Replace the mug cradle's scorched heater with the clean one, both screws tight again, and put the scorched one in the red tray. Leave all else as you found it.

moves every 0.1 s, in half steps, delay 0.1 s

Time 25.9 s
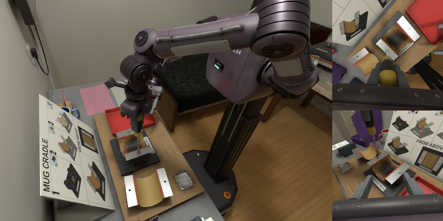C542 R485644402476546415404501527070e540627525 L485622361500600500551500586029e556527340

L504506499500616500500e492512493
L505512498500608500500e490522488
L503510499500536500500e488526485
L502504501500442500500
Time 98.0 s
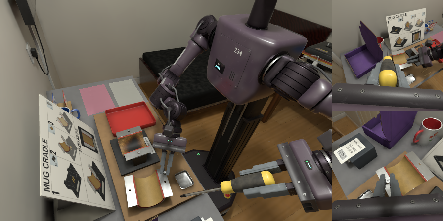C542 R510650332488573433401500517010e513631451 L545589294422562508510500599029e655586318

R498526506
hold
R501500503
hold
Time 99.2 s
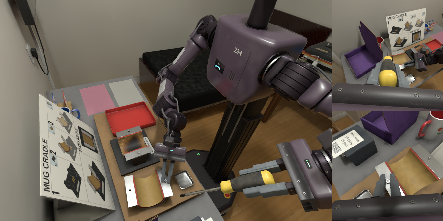C542 R511661331489572432401500516010e512632455 L545589295422562508510500599029e655586318

hold
hold
R501498503500500500520
hold
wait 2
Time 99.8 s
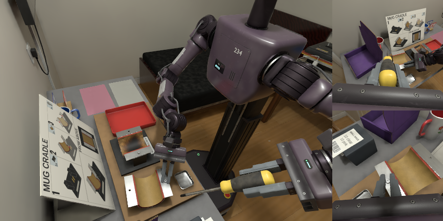C542 R511662331489572432401500516010e512632455 L545589295422562508510500599029e655586318

hold
hold
R501488504
R501466509
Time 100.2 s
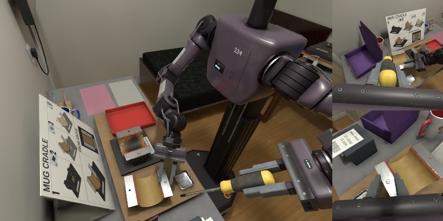C542 R511662331489572432401500516030e512632455 L545589295422562508510500599029e655586318

R498448516500502500500e506502494
R492436529498504499500e508504495
R478444543498508499500e504506508
R460466558499512502500e499506525
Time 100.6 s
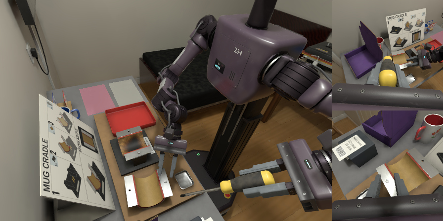C542 R510652334488572431402500518030e513632455 L545589295422562508510500599029e655585318

R447484570499516502500e496508545
R435494580498520499500e495508562
R431500585498520499500e497506567
R435500580497520501500e498504563
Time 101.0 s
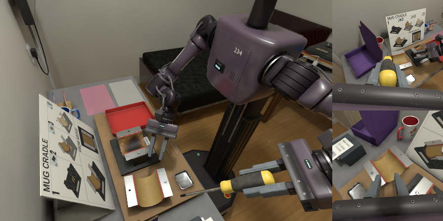C542 R499647349479571433404500529030e512634465 L545589295422562508510500599029e655585318

R449506564499516502500e499500555
R470516542500510500500e502498541
R484516522e501500526
R495510509
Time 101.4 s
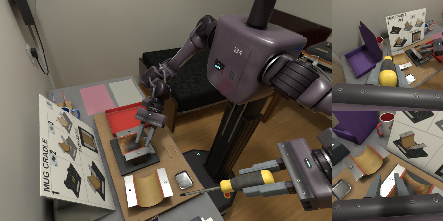C542 R487649363471570435408500540030e512635478 L545589295422562508510500599029e655585318

hold
hold
hold
R498510495
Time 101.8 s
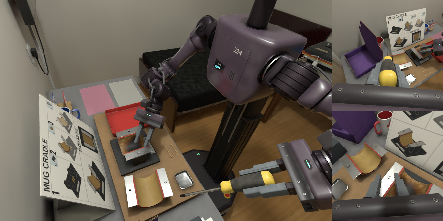C542 R486650363471570435409500540030e512635480 L545589295422562508510500599029e655586318

R493522489500502500500
R492528487
R492526487
R493520489
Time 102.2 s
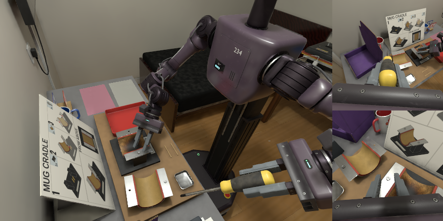C542 R485655360471571435409500541030e512635479 L545589295422562508510500599029e655586318

R496512494
R501506498
hold
hold
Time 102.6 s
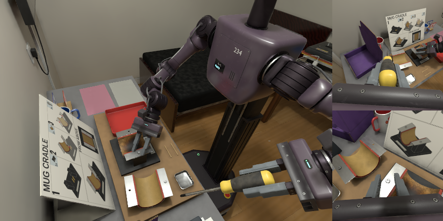C542 R484658359471570435409500541030e511634479 L545589295422562508510500599029e655586318

R501498503499500502470
hold
hold
hold
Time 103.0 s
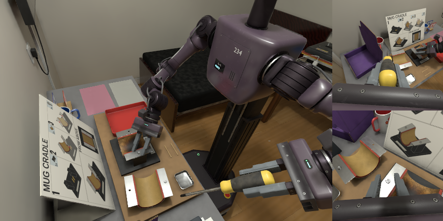C542 R484658359470570435409499541029e511634479 L545589295422562508510500599029e655586318

hold
hold
hold
hold
R503498503500488500500
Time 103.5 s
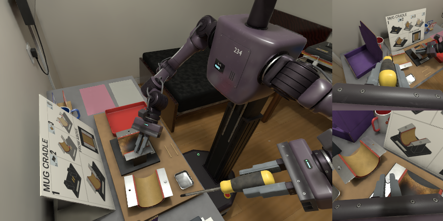C542 R484658359470570435409499541010e511634479 L545589295422562508510500599029e655586318

R503498503500476500500
R503498503500474500500
R503494503500474500500
R503490503500480500500
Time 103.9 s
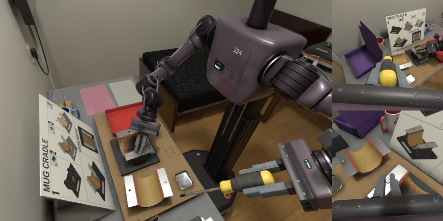C542 R484658359481570431403499526010e509633480 L545589295422562508510500599029e655586318

R503484503501488498500
R502470501e494496483
R499458496
R496456475500504500500
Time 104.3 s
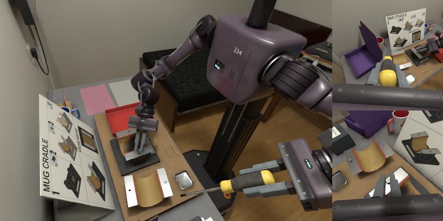C542 R484653358487570430402500518010e507631478 L545589295422562508510500599029e655586318

R494462453499506502500
R491478431499508502500
R490490416500510500500
R488496404498512499500
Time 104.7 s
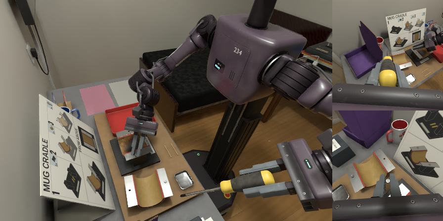C542 R483647346484570431403500523010e504628466 L545589295422562508510500599029e655585318

R487500402497514501500
R490510417499512502500
R493520438499508502500e512484445
R495532466
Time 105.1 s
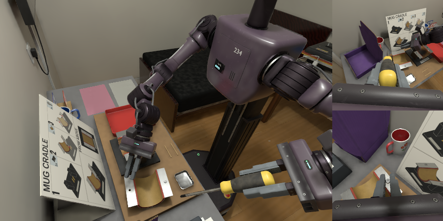C542 R480649325478571433405500531010e504622449 L545589294422562508510500599029e655585318

R498536493498502499500
R498524506498502499500
hold
R501500503
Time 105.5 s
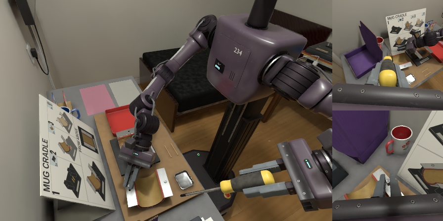C542 R480655322477570433405500533010e506622446 L545589295422562508510500599029e655585318

hold
R501500503
R503512503
R502524505
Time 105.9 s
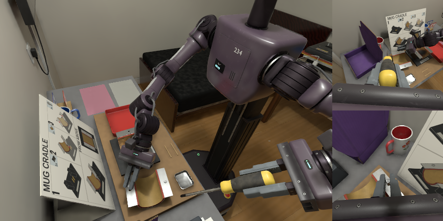C542 R480655322477570433405500533010e506622446 L545589294422562508510500599029e655585318

R501522504
R501516504
R503514503
R503512503
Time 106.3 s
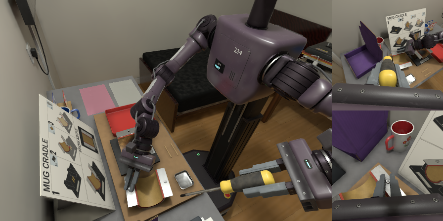C542 R480661323477570433405500533010e506623447 L545589295422562508510500599029e655585318

hold
hold
R501498503
hold
R501498503500500500520
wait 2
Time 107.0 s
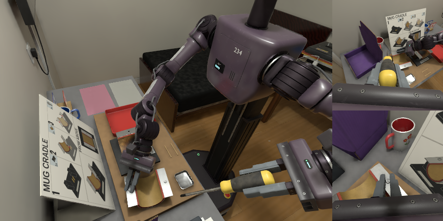C542 R480662323477570433405500533010e506624447 L545589295422562508510500599029e655585318

hold
hold
hold
R501494503
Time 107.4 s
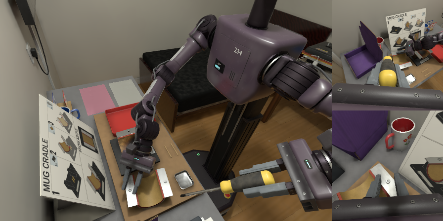C542 R480662322477570433405500533030e506623447 L545589295422562508510500599029e655585318

R502474507
R502448511
R503432520500502500500
R508426531500508500518e501504503
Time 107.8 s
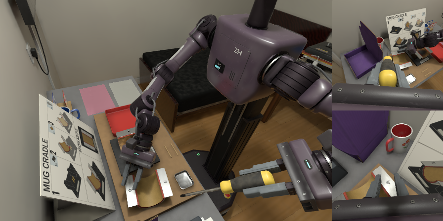C542 R480654324477570433406500533030e505623447 L545589295422562508510500599029e655585318

R507444556500520500500
R507468581501532498500
R509486605503542499500
R509496620503550499500
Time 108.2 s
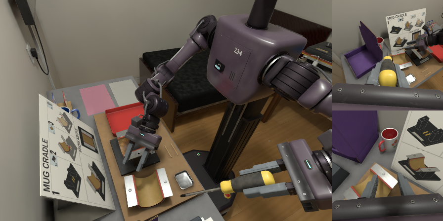C542 R482644338465570438413500549048e506627453 L545589295422562508510500599029e655586318

R511500627501556498500
R511502627501556498500
R510504619503550499500
R509506603502542501500e520516550
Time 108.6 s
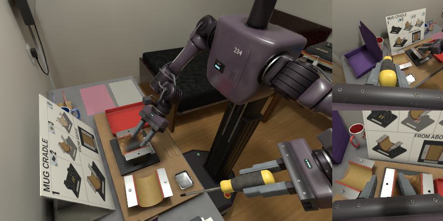C542 R484644365444571457439501579048e513635467 L545589295422562508510500599029e655586318

R508514573502530501500e501502543
R506522543503518499500e494494530
R501516520e493494512
R501506509500504500500e497498501
